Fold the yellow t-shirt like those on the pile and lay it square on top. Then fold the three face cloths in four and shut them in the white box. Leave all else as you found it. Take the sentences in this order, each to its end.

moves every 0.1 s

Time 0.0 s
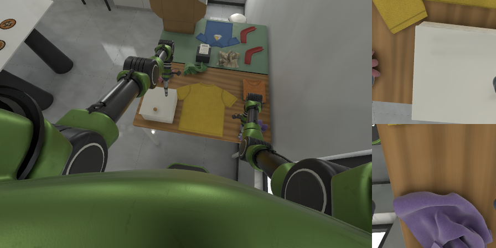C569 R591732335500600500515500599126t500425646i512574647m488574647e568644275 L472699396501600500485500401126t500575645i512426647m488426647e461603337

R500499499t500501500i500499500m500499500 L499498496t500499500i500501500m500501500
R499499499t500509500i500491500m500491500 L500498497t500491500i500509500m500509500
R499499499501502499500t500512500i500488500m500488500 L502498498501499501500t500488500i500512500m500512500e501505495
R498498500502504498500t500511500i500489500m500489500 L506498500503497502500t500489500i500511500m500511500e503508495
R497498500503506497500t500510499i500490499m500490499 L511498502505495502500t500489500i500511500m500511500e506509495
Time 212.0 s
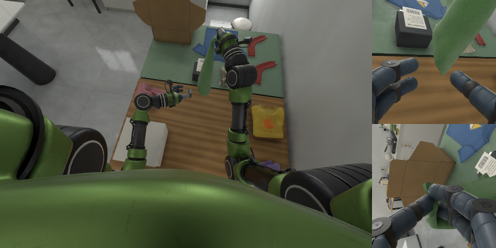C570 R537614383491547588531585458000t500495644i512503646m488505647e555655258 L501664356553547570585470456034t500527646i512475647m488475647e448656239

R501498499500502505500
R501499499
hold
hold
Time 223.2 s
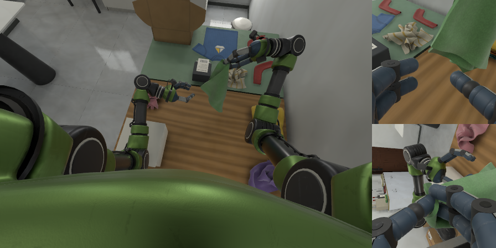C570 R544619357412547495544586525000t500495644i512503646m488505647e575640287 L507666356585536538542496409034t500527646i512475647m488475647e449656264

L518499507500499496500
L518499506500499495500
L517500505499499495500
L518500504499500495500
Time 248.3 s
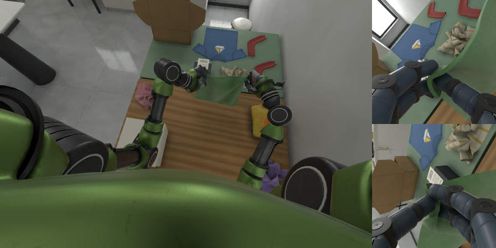C570 R574642354487557581526581447000t500496644i512503646m488505647e554657227 L523641362553547571543557430000t500507645i512496647m488495647e457655271

R504497497498502501500 L494498499501500502500
R506496496498503502500 L492497498501500502500
R507495496498503502500 L491496498502499503500
R508495496498504502500 L490495498502499503500
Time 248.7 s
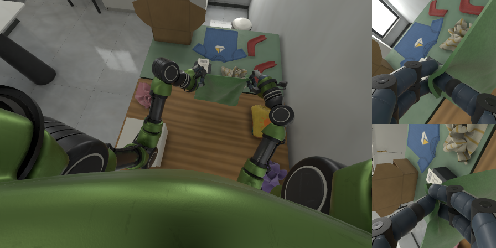C570 R576640353488559580522580444000t500496644i512503646m488505647e554657227 L520640362551547572542559431000t500507645i512496647m488496647e457655271

R508495496497504502500 L490495499502499503500
R507496496 L491496499502500502500
R506496497498502501500 L492497499502500502500
R505497497499502501500 L493498499
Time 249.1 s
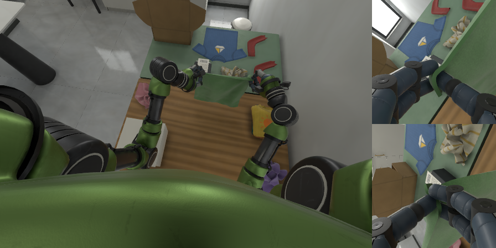C570 R578639353489561578519579441000t500495644i512503646m488505647e554657228 L518639362550547573540562432000t500507645i512496647m488496647e456655271

L494498499
R504498498
L495499500
hold
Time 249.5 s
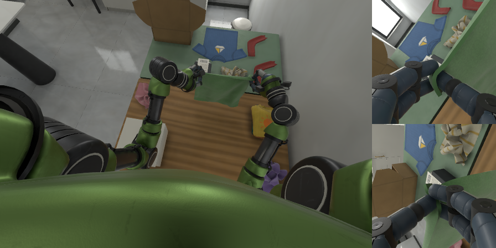C570 R579639352490561578517579441000t500495644i512503646m488505647e554657228 L518638362550547573540562433000t500507645i512496647m488496647e456655271

L495500500
hold
hold
hold
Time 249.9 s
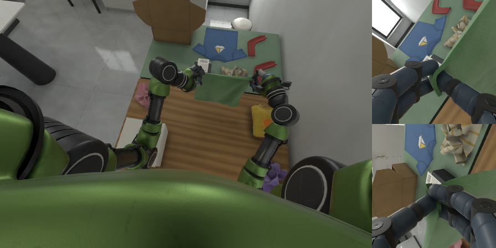C570 R579639352490561578517579441000t500495644i512503646m488505647e554657228 L518639362550547573540562433000t500507645i512496647m488496647e456655271

hold
hold
hold
hold
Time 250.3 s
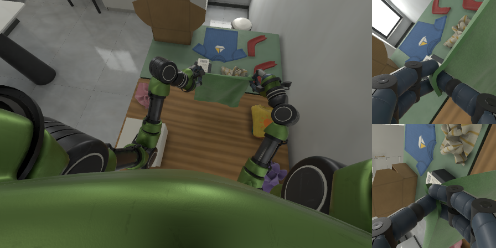C570 R579639352490561578517579441000t500495644i512503646m488505647e554657228 L518639362550547573540562433000t500507645i512496647m488496647e456655271

hold
hold
hold
hold
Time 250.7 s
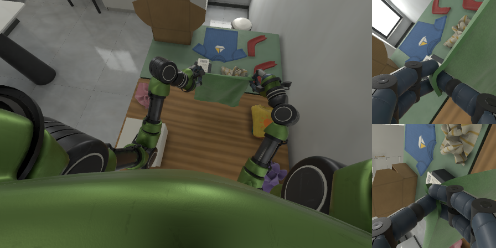C570 R579639352490561578517579441000t500495644i512503646m488505647e554657228 L518639362550547573540562433000t500507645i512496647m488496647e456655271

hold
hold
R503500497499500499500 L496500499
R502501496498500499500 L497501497499499501500
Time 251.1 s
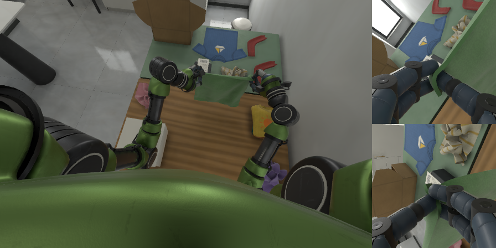C570 R579639352490562578518578440000t500495644i512503646m488505647e554657228 L518639361550547573540562432000t500507645i512496647m488496647e456655271

R501502494496500499500 L498502494498499502500
R499503492495501499500 L499503492497499502500
R498504491494501499500 L500504491497499502500
R498504491494500499500 L501504490497500502500
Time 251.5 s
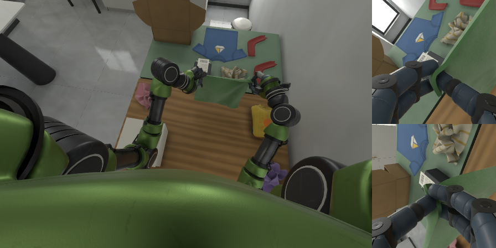C570 R578641350491566574518574436000t500495644i512503646m488505647e554657228 L519640359548550572539561431000t500507645i512496647m488496647e457655270

R498503492495500499500 L501504491497500502500
R498502494
R499501496498500499500 L499501496
hold
